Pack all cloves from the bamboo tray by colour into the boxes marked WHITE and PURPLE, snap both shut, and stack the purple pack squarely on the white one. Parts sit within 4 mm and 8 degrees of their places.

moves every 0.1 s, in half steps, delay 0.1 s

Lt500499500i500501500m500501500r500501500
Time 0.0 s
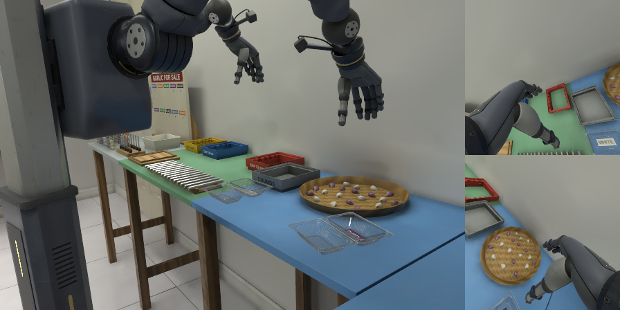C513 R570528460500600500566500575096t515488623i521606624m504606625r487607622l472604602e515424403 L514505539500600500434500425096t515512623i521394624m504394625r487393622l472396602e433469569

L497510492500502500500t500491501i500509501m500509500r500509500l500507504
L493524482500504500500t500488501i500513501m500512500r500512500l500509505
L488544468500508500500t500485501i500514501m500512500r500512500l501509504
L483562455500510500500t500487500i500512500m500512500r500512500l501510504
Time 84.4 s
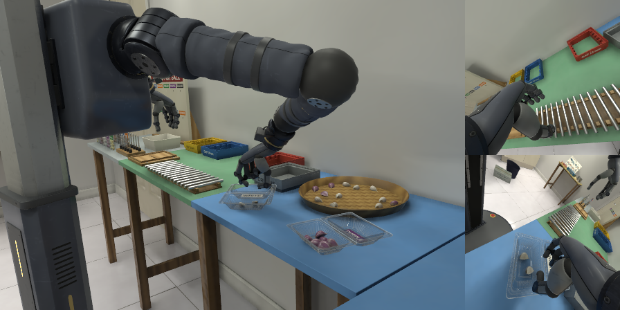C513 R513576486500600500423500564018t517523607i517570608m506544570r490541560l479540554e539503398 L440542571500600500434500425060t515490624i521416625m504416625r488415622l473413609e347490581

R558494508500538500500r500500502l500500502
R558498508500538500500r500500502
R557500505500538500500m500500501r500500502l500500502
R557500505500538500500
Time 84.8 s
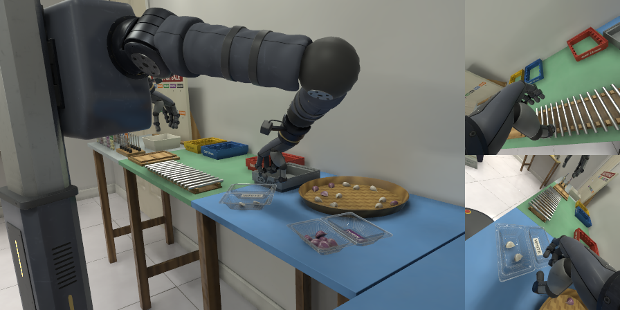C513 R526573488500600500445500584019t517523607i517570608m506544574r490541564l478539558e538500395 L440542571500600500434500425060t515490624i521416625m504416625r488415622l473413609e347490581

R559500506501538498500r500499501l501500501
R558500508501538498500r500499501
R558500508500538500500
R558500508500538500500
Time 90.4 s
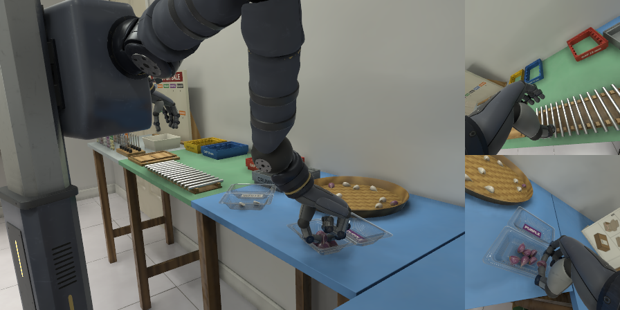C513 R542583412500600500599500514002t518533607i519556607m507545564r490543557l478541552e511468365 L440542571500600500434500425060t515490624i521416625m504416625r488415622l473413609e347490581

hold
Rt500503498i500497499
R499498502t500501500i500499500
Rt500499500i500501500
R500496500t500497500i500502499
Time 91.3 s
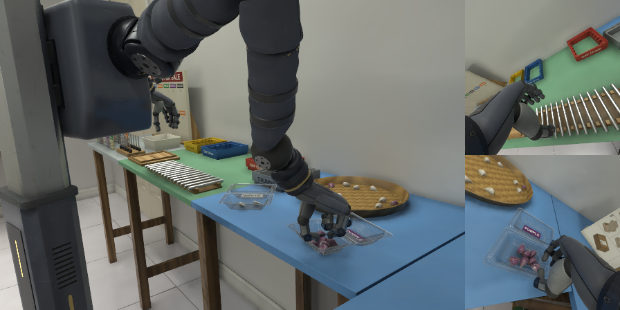C513 R542580413500600500599500514010t518528607i518561607m507545564r490543557l478541552e509465364 L440542571500600500434500425060t515490624i521416625m504416625r488415622l473413609e347490581

R525466568500506500500t500497499i499507500m500499507r500499503
R532478586500506500500t500500499m500500505r500497504l501497504
R535488594500508500500t500500499m500500503r500498504l501498503
R535494599500508500500m500500502l501499503
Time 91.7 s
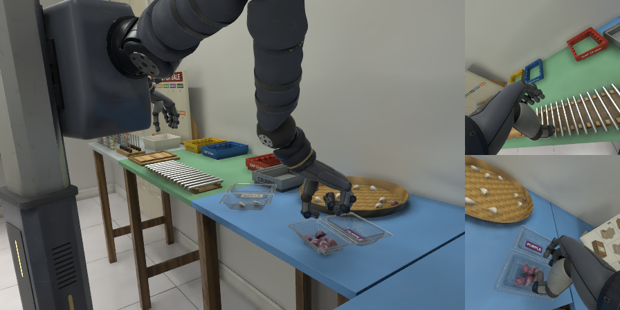C513 R546574425500600500599500511018t517523607i517570607m507543572r490541562l478539556e514468367 L440542571500600500434500425060t515490624i521416625m504416625r488415622l473413609e347490581

R535498599500508500500
R534502598500508500500r500501501
R534504598500508500500r500501501l500501501
R533510593500508500500
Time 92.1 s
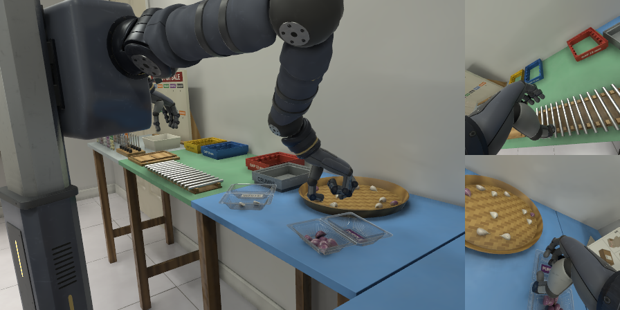C513 R554574447500600500600500504019t517523607i517571607m507543574r490540565l479538558e527483377 L440542571500600500434500425060t515490624i521416625m504416625r488415622l473413609e347490581

R531518588501506498500
R527526573501506498500
R521532553e526536555
R511532529
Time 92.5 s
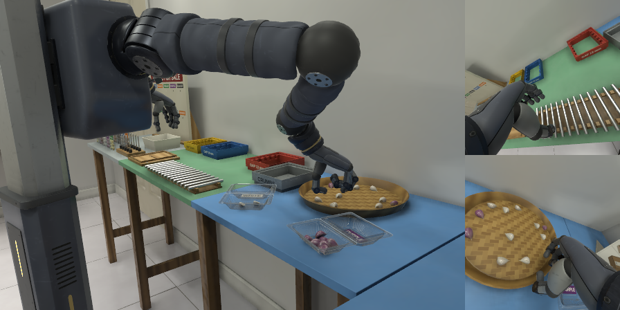C513 R561577466500600500600500499019t517523607i517571607m507543574r490541566l479539559e537496392 L440542571500600500434500425060t515490624i521416625m504416625r488415622l473413609e347490581

R503526512
R499516502
R500508500
R501502498500502500500
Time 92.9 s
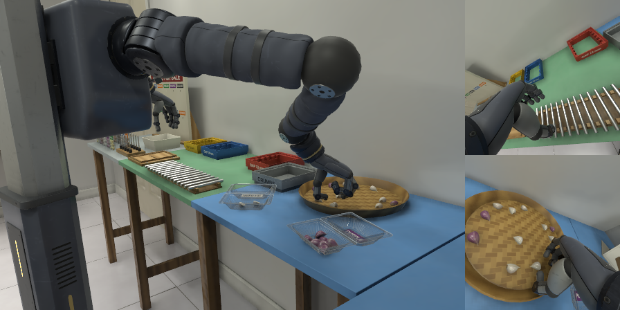C513 R562583470500600500600500499019t517523607i517571607m507543574r490541566l479539559e539500397 L440542571500600500434500425060t515490624i521416625m504416625r488415622l473413609e347490581

hold
hold
R500500500
R500502500t500504500i500496500
R500514500t500505500i500495500
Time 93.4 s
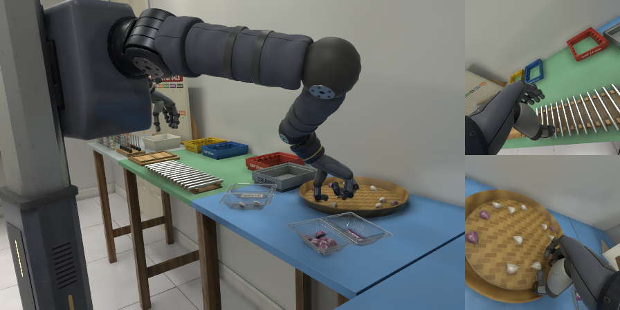C513 R562583470500600500600500498018t517523607i517570607m507543574r490541566l479539559e539500397 L440542571500600500434500425060t515490624i521416625m504416625r488415622l473413609e347490581

R500526500i500495500
R500526500i500495500
R500518500t500502500i500495500
R498510499i500495500
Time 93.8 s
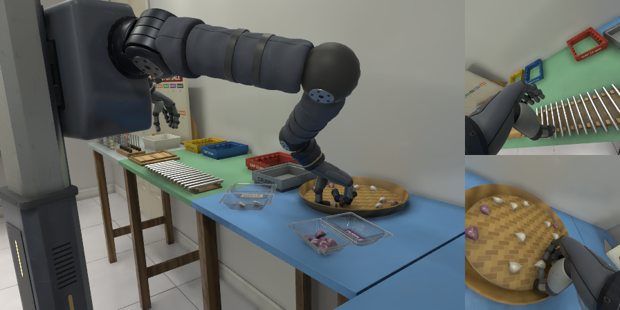C513 R563588470500600500600500498009t517529607i518563607m507543574r490541566l479539559e540502399 L440542571500600500434500425060t515490624i521416625m504416625r488415622l473413609e347490581

Rt500503500i500496501
R498504499t500503500i500496501
Rt501504500i501495500
Rt500501500i500498500
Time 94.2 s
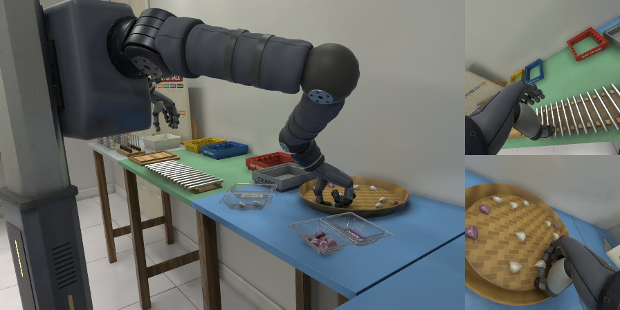C513 R563588470500600500600500498005t517531607i518559608m507543574r490541566l479539559e540502399 L440542571500600500434500425060t515490624i521416625m504416625r488415622l473413609e347490581

Rt500501499i500499499
Rt501503498i501497498m500500497r500500497l500500498
R498502499
R498496499i501496499m500500497r500500497l501500497
R499484502t500503499m500500497r500500497
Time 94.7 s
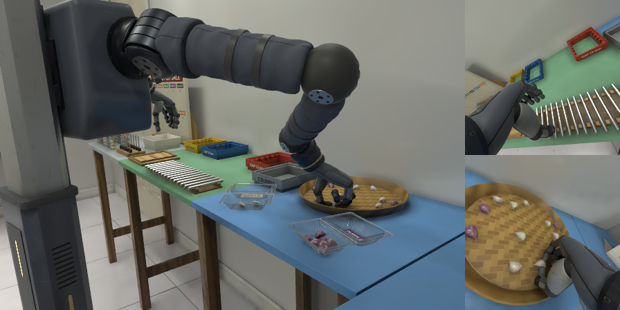C513 R562588470500600500600500498003t518533606i519559607m507543571r490541563l479539557e540502399 L440542571500600500434500425060t515490624i521416625m504416625r488415622l473413609e347490581

R499464506500498500500t500501499i500497499m500500497r500500497l501501498
R496448514m500500497l500501498
R483446543500494500500m500501498r500501498
R472452573500488500500m500501500r500501499
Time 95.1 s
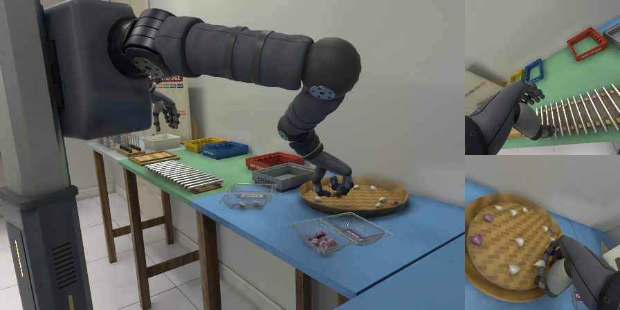C513 R562580472500600500600500499003t518533606i518559607m507543567r490541560l479540554e540500397 L440542571500600500434500425060t515490624i521416625m504416625r488415622l473413609e347490581

R456466585500484500500t499501499e519516561
R440480583500482500500
R418492558500480500500
R401498526500482500500
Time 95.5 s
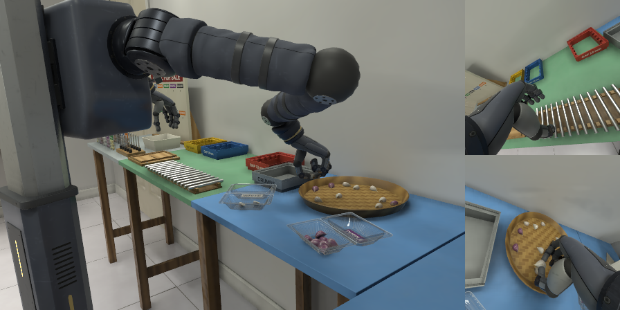C513 R551573490500600500599500512004t517533606i518559607m507544568r490541560l479540554e543503409 L440542571500600500434500425060t515490624i521416625m504416625r488415622l473413609e347490581

R394504497500484500500
R393508479500486500500e497522512
R397512470500488500500e495526507
R403520466499488502500e491532505
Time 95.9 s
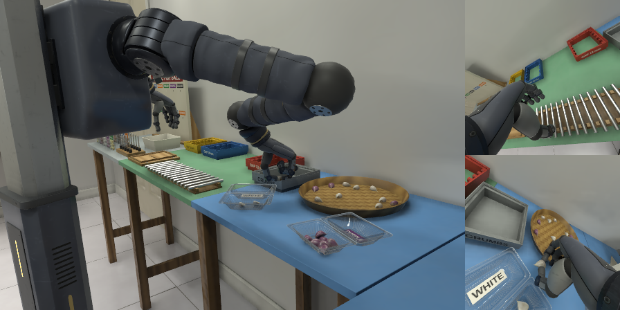C513 R527574488501600500597499523004t517533606i518559607m507544568r490541560l479540554e543509414 L440542571500600500434500425060t515490624i521416625m504416625r488415622l473413609e347490581

R422530468499490502500e490530507
R443536475500494500500
R471538487
R491534496
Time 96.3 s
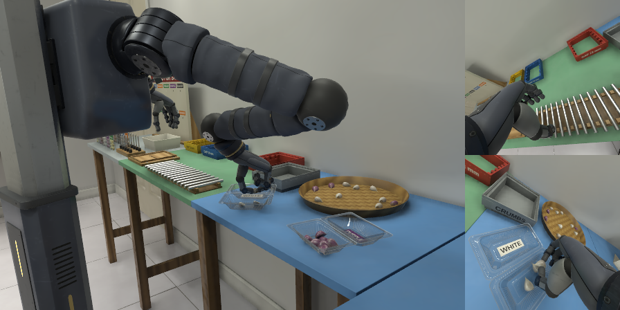C513 R512582482501600500596499529004t517533606i518559607m507544568r490541560l479540554e540517416 L440542571500600500434500425060t515490624i521416625m504416625r488415622l473413609e347490581

R500520500
hold
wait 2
Ri500499500
R500498500t500500501i500499500
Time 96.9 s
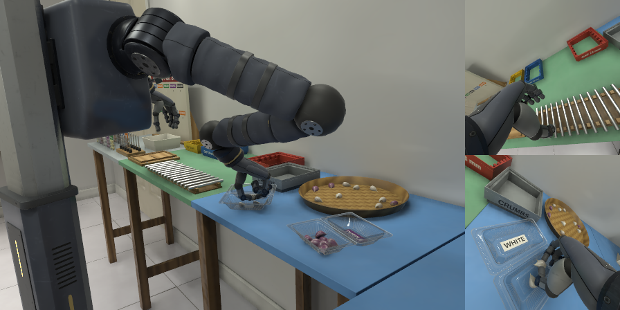C513 R512585482500600500596500529004t517533606i518559607m507544568r490541560l479540554e540518416 L440542571500600500434500425060t515490624i521416625m504416625r488415622l473413609e347490581

Rt500498500i500501500
R501494498500498500500t500496501i500503499
R503478499t500496500i500504499
R507464503500496500500t500493500i499509500m500500502r500500502l500500501
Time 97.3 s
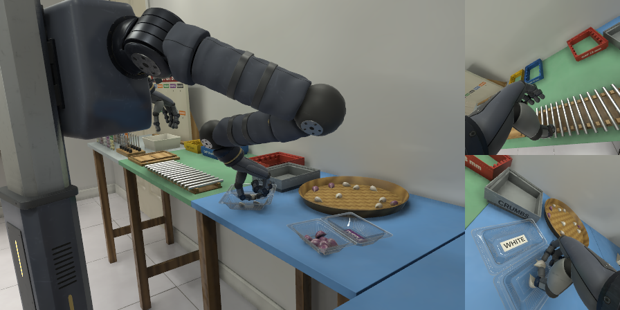C513 R512584482500600500596500530007t517531607i518560608m507544568r490541560l479540554e540518416 L440542571500600500434500425060t515490624i521416625m504416625r488415622l473413609e347490581

R526458516500484500500i499509500m500499504r500499503l500499502
R547458527500472500500m500499505r500499504l500499504
R560470533500466500500r500499503l500499504
R562484532500464500500m500500502l500500502
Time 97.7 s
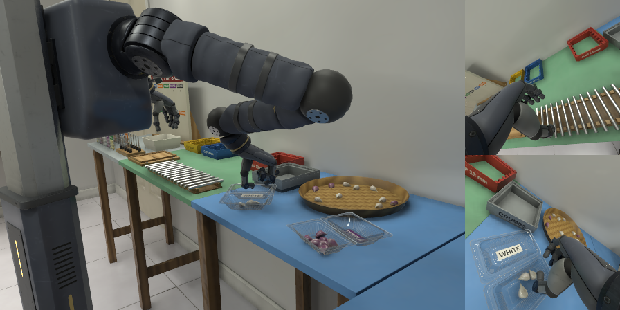C513 R517576485500600500591500540018t517524607i517570607m507543572r491540563l479539556e542510412 L440542571500600500434500425060t515490624i521416625m504416625r488415622l473413609e347490581

R561492531500462500500r500500502l500500501
R559496530500462500500e500464474
R558500528502462501500e500466480
R557500525502462501500m500500501l501500501
